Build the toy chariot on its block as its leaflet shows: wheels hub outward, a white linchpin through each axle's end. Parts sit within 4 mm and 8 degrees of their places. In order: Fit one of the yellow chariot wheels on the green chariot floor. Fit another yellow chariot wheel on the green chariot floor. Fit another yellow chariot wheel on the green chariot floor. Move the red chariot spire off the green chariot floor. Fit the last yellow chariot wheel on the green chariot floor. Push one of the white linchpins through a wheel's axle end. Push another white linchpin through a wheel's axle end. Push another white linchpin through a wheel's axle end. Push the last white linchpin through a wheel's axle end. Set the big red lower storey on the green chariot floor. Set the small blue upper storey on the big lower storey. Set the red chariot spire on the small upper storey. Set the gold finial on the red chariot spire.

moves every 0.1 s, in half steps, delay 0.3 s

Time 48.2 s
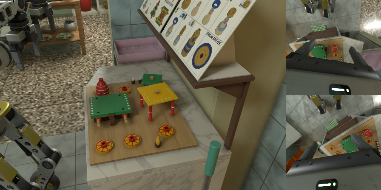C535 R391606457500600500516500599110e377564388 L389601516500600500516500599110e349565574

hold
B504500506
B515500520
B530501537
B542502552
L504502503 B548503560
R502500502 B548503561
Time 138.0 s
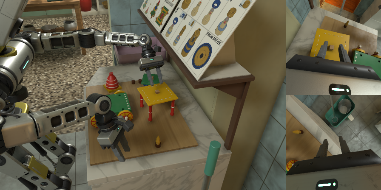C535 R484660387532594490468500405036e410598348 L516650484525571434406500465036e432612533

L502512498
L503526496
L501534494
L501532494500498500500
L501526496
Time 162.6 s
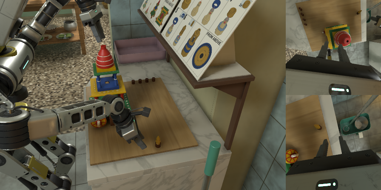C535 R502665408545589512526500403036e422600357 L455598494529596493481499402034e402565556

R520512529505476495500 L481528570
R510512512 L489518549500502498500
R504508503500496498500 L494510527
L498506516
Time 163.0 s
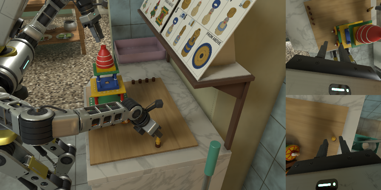C535 R514669424543583536564500423036e431607366 L450607516532594492478499403036e390575575

L499502508
R500502500
hold
hold
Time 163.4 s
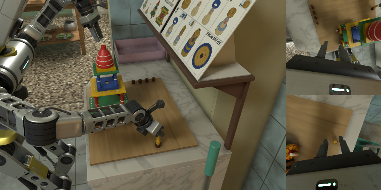C535 R515671426542582539568500427036e432609368 L448610523533594492477500403036e386580581

hold
hold
R502512500
R502526502
R501538504
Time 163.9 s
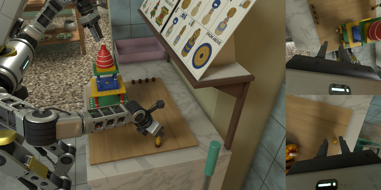C535 R515671426542582539568500427036e432609368 L448610524533594492477500403036e386580581

R503544505500502500500
R502544502
R502534500
R502522500
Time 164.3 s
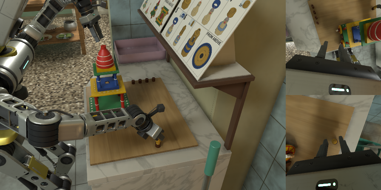C535 R516677426542582539568500427036e433611369 L448610524533594492477500403036e386580581

R500512500
R500506500
hold
hold
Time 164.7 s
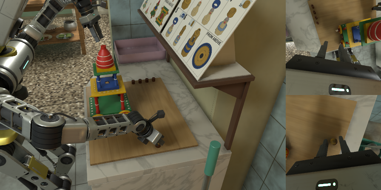C535 R516684427542582538568500426036e434615370 L448610524533594492477500403036e386580581

R500500500500500500473
hold
hold
hold
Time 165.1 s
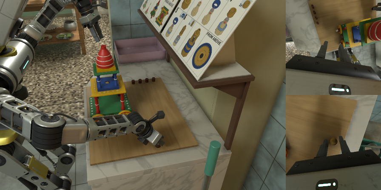C535 R516684427542582538567500426036e434616370 L448610524533594492477500403036e386580581

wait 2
R500492500
R500484500
R500474500
R498468502
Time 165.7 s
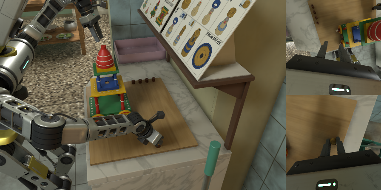C535 R516684427542582538567500426019e434616370 L448610524533594492477500403036e386580581

R488448510e495464493
R478428523
R462418539
R450418549
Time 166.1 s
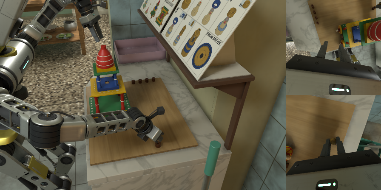C535 R515678427542582538567500426019e434613369 L448610524533594492477500403036e386580581

R446418553
R446416553
R448414551
R450410549498500500500
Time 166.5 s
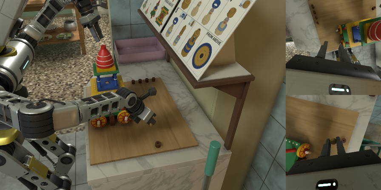C535 R507661435543582538567500426019e431602367 L448610524533594492477500403036e386580581

R450412549e490446515
R448414551e489446517
R448414551e491450521
R448414551e491452523
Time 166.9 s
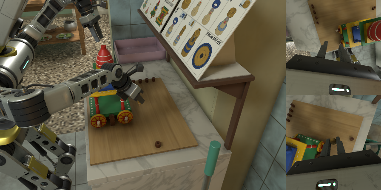C535 R496642446543582537567499426019e429592368 L448610524533594492477500403036e386580581

R448414549e490452527
R449410547
R449410547500500498500
R448412549
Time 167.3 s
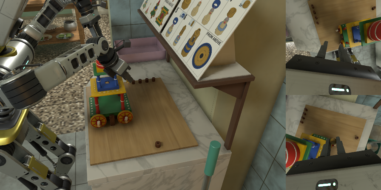C535 R484623457543582537567499426019e426581372 L448610524533594492477500403036e386580581

R447418555
R445422557500498502500
R445432555502498502500
R450444551
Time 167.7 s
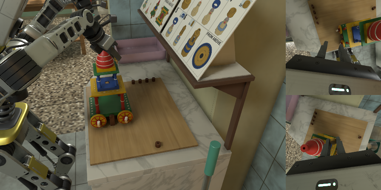C535 R473604467544582537567498426019e424571379 L448610524533594492477500403036e386580581

R464470537502500502500e487474530
R480494523
R493506509
R498510502
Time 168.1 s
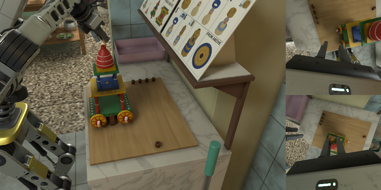C535 R462591478543582538568499426019e421563388 L448610524533594492477500403036e386580581

R500506500
hold
hold
R500502500
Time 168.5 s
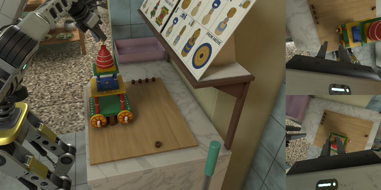C535 R460592480542582538568500426019e420561390 L448610524533594492477500403036e386580581

R498502498
R499506496
R498508498
R500510500
R500510500
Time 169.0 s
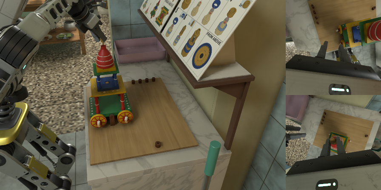C535 R460592480542582538568500426019e420561390 L448610524533594492477500403036e386580581

R500510500
R500510500
R500510500
R500510500
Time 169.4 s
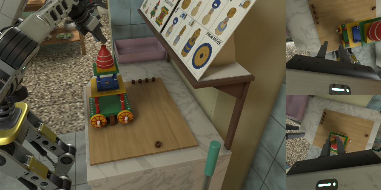C535 R460594480542582538568500426019e421562389 L448610524533594492477500403036e386580581

R500508500
hold
hold
hold
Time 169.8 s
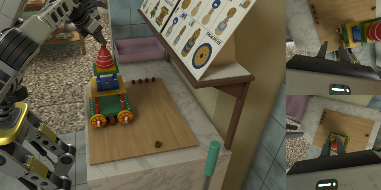C535 R460596480542582538568500426019e421562389 L448610524533594492477500403036e386580581

R500500500500500500512
hold
hold
hold
hold
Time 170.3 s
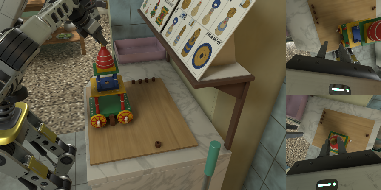C535 R460597480542582538568500426031e421562389 L448610524533594492477500403036e386580581

hold
R497486495
R491472493
R484458487
R476450484
R461440480
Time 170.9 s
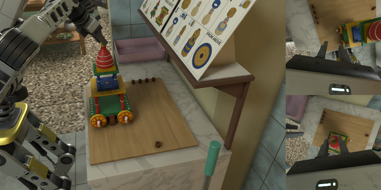C535 R459595479542582538568500426031e421562389 L448610524533594492477500403036e386580581

R447436478
R446446480
R458460486e473482492
R475476492e480488497
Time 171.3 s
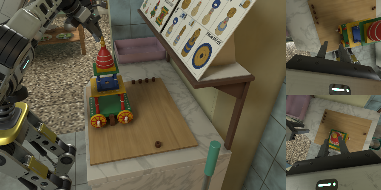C535 R452583475542582538568500426031e417559387 L448610524533594492477500403036e386580581

R486486496
hold
R498498500
hold
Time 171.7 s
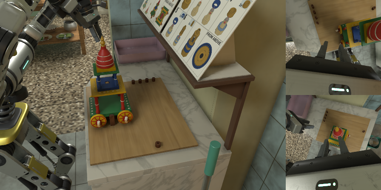C535 R445576473542582538568500426031e411556385 L448610524533594492477500403036e386580581

hold
hold
hold
hold
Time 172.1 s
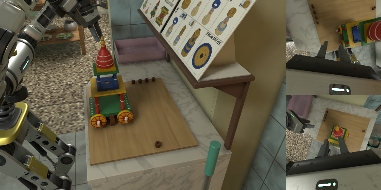C535 R444575473542582538568500426031e411556385 L448610524533594492477500403036e386580581

hold
hold
hold
hold
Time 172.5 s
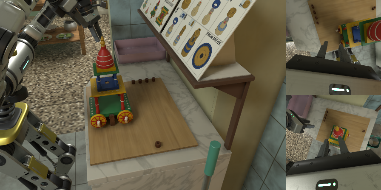C535 R444575473542582538568500426031e411556385 L448610524533594492477500403036e386580581

done
